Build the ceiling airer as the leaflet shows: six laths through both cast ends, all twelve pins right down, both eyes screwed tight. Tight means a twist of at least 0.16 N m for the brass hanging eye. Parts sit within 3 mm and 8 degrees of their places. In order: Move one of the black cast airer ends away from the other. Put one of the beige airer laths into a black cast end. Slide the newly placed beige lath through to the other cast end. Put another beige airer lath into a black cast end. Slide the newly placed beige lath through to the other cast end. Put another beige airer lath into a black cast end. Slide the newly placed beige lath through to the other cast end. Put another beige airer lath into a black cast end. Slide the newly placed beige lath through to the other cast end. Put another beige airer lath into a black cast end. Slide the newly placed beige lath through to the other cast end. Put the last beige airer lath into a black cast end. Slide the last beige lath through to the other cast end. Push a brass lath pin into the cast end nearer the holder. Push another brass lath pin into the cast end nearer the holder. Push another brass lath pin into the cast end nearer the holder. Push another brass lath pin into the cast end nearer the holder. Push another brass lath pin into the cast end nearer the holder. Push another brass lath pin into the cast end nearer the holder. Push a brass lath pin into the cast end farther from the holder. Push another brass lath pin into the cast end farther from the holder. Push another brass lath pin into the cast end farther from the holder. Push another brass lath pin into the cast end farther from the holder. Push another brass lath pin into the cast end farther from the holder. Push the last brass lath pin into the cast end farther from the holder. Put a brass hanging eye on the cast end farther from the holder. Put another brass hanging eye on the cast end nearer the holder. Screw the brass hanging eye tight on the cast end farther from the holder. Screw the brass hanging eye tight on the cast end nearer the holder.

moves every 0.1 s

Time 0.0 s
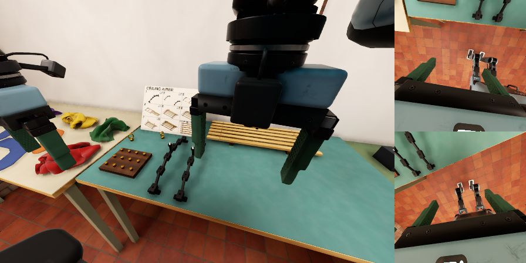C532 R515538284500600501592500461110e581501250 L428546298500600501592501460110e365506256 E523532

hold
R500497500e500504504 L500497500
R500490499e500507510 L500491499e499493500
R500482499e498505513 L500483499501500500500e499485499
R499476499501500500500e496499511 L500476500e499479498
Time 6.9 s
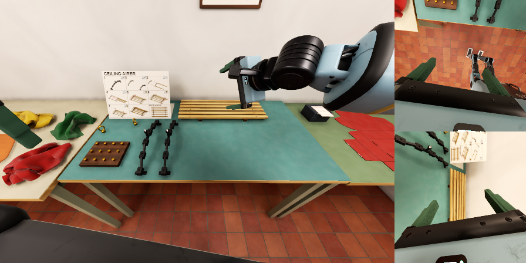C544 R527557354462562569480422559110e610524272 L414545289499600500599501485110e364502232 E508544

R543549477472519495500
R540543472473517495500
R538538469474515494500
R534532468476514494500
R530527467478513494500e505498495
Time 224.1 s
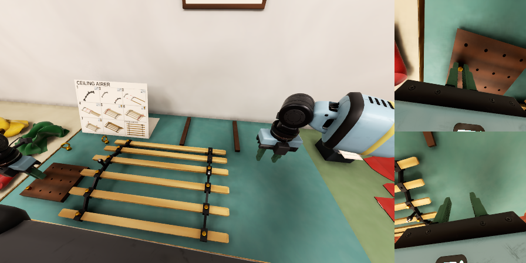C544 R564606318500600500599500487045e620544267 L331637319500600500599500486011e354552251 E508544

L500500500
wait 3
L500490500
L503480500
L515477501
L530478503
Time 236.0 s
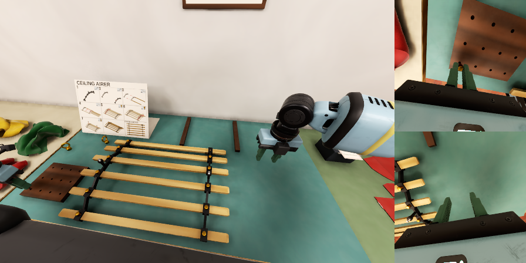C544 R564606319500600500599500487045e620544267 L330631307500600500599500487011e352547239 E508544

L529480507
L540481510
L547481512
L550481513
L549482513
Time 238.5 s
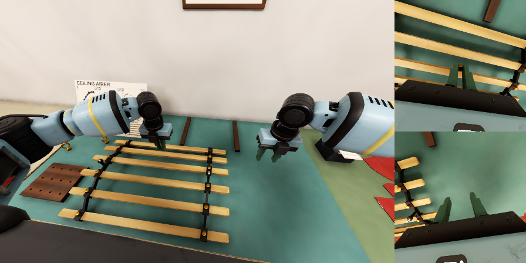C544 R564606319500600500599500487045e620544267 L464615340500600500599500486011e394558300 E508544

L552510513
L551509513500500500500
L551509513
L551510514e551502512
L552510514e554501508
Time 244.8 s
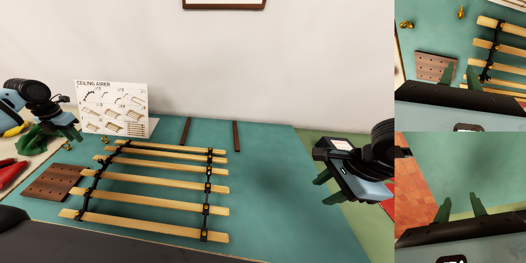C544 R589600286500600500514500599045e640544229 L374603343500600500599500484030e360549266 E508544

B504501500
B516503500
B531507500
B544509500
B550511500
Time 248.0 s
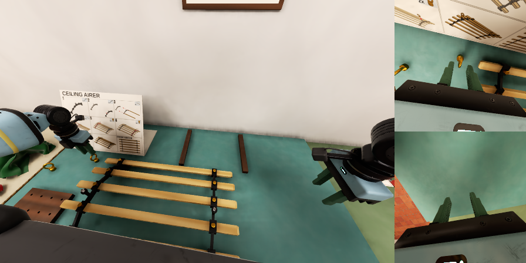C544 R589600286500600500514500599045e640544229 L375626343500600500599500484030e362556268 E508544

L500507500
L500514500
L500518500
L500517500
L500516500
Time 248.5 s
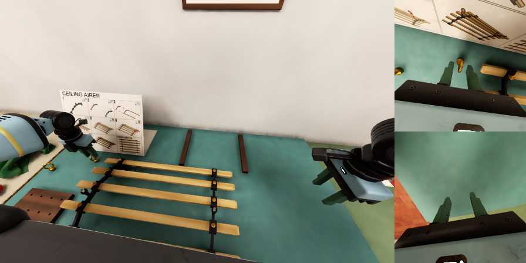C544 R589600286500600500514500599045e640544229 L375633343500600500599500483030e363558269 E508544

L500514499
L500508500
hold
L500500500
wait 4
L500500499
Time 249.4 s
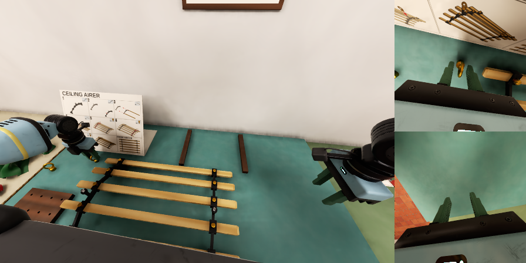C544 R589600286500600500514500599045e640544229 L375637343500600500599500483030e363559270 E508544

hold
hold
hold
L500500500500500500470
hold
hold
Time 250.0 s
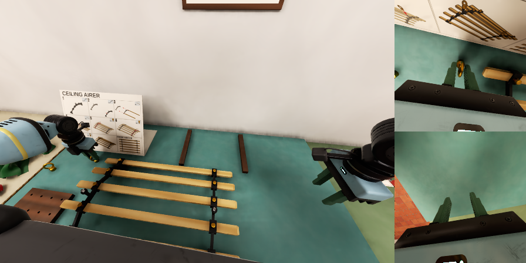C544 R589600286500600500514500599045e640544229 L375637343500600500599500483011e363559269 E508544

hold
hold
hold
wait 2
L501489500500501500500
L504477498500503500500
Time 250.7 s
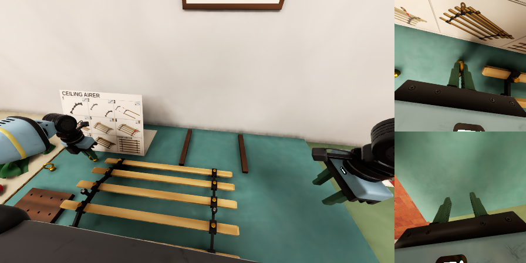C544 R589600286500600500514500599045e640544229 L375634343500600500598500482006e363558269 E508544

L518474492500508500500
L533476485500513500500e494488492
L543478481500515500500
L545478480500515500500
L547480480499515500500
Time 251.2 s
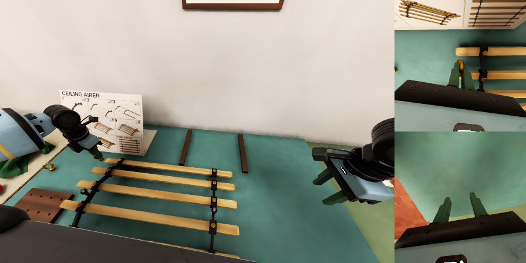C544 R589600286500600500514500599045e640544229 L394621334500600501591501459006e360553265 E508544

L547481479499515500500
L548484479499516499500
L549488479499516499500
L550491479499515500500
L550493478500515500500e510499518
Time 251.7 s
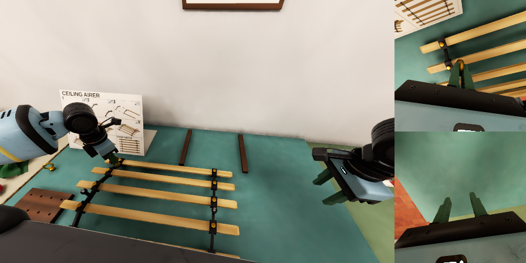C544 R589600286500600500514500599045e640544229 L420614322500600500576500435006e362554269 E508544

L550494478500516500500e513500521
L549493479500515500500
L549494478499515500500
L549495478499515499500
L549494478500515499500
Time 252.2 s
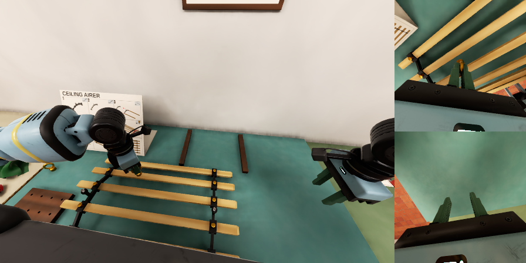C544 R589600286500600500514500599045e640544229 L447611310500600500554500416006e372556283 E508544

L549493479500515500500e533502533
L549493479499516500500e537500534
L550494479499516500500
L549494478500515500500
L549493478500515500500
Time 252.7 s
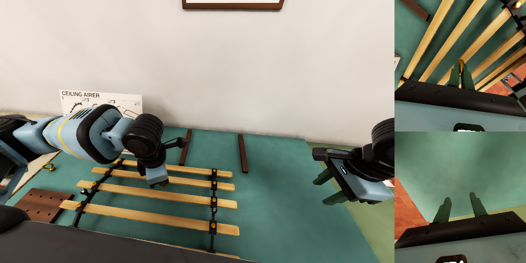C544 R589599285500600500514500599045e640544229 L474607298499600500528500404006e394557300 E508544

L549493478500515499500
L548493479500515499500
L549493479500515499500e556496516
L549494479500515500500
L547494480500514500500
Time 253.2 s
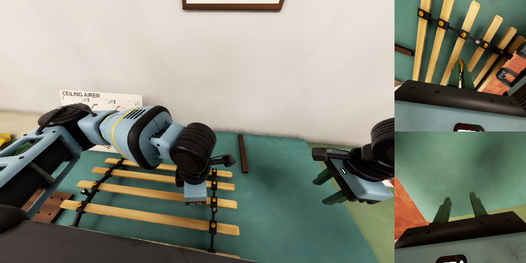C544 R589600286500600500514500599045e640544229 L500604286499600500500500400006e424556310 E508544

L542496481499513500500
L531500486500510499500
L520504491500506499500
L510503496500503499500
hold
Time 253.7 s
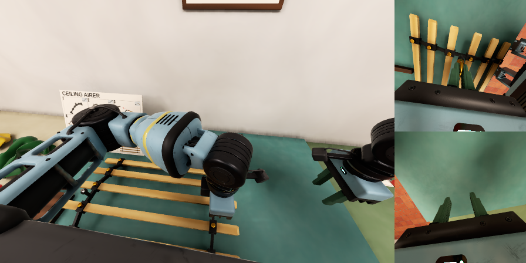C544 R589600286500600500514500599045e640544229 L513604281500600500486500401006e441557311 E508544

hold
hold
L499503500
L499507500
L499508500
L500507500
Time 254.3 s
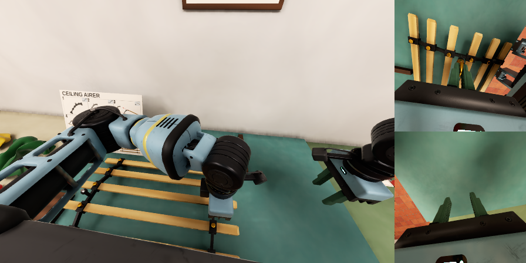C544 R589600286500600500514500599045e640544229 L512606281500600500487500401006e441558310 E508544

L500507500
L500508500
hold
L500509500
hold
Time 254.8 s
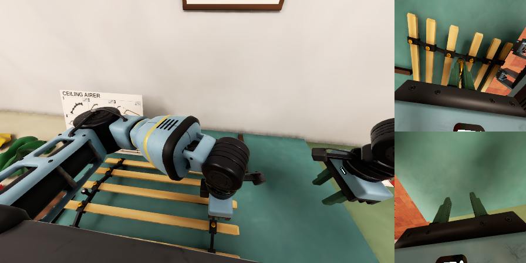C544 R589600286500600500514500599045e640544229 L512607281501600500487500401006e441559311 E508544

hold
hold
hold
L500501501499500501523
hold
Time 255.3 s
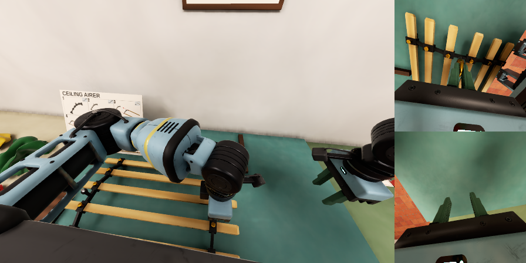C544 R589600286500600500514500599045e640544229 L512609281500600501486501401013e441560310 E508544

L500500500
hold
hold
hold
hold
hold
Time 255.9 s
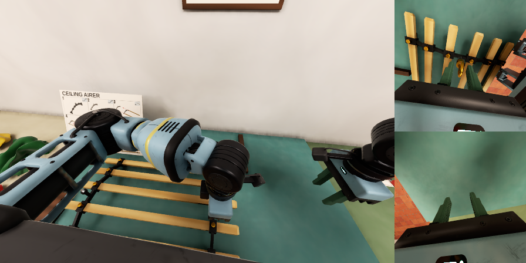C544 R589600286500600500514500599045e640544229 L512609281500600500486500401029e441560310 E508544

R500500500500500500486 L500488500
L498476500500499500500
L486476504500497500500
L471484508500495500500
L458495511500493500500e454495499
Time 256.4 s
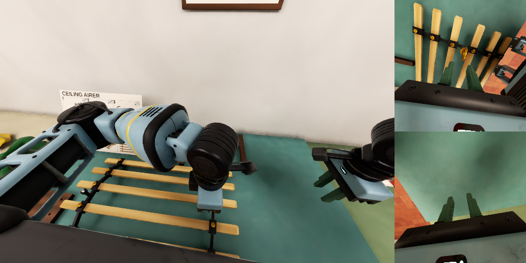C544 R589600286500600500514500599031e640544229 L504600283500600500492500400029e434555311 E508544

L450504513500493500500e444499495
L447508514500493500500
L447508514500493500500
L448507514500493500500
L448508514500494501500
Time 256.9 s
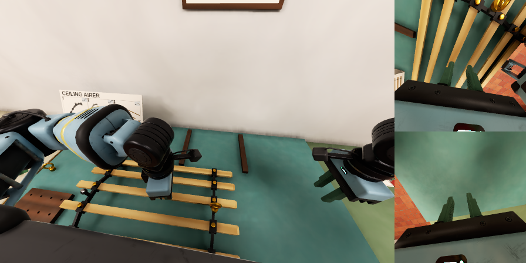C544 R589600286500600500514500599031e640544229 L475603291501600500505500400029e402556304 E508544

L448508514500494501500
R498500500 L447508514500493500500
R489500499 L447507514500493500500e449494459
R477499498 L447507514500493501500e456492458
R464498497 L448507514500493501500e460493456
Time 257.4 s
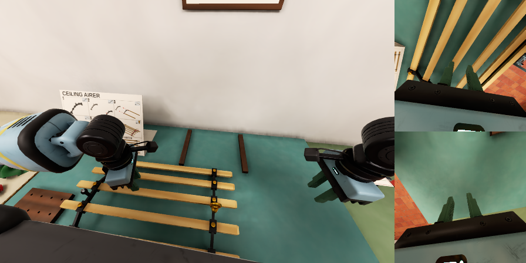C544 R582599285500600500514500599031e639543232 L447608299500600500518500402029e373555284 E508544

R454498496 L447508514500494500500e466493455
R449498496 L447508515501494500500
R448498496 L447508514501493500500
R448497495 L447507514500493500500
R448497495e467493546 L447507514500493500500
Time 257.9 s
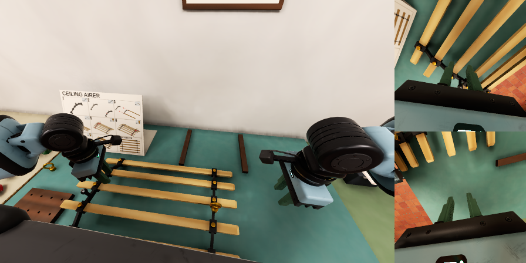C544 R555598283500600500514500599031e629541255 L418612307500600500530500404029e358551261 E508544

R448498496e462492545 L448507515501493500500
R447498496e458492543 L447507515501493501500
R447497495500500500500 L447507514500494501500
R448497496 L447507514500494500500
R450498496 L447507514501493500500
